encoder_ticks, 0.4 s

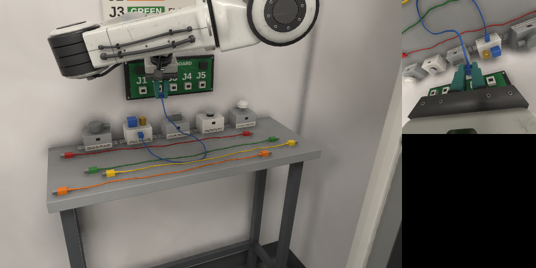R joints -67 77 90 106 -68 -76 -29, 822 72 1041, 34 -7 -94, 20 98 0, 17. Torso joints 533. Base. Camera -176 353 1371, 84 -36 -42, -38 -92 2
1289,2921,3072,3256,1275,1188,1724,17,533,0,0,2048

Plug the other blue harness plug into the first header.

1318,2917,3049,3148,1295,1179,1686,0,533,0,0,2048
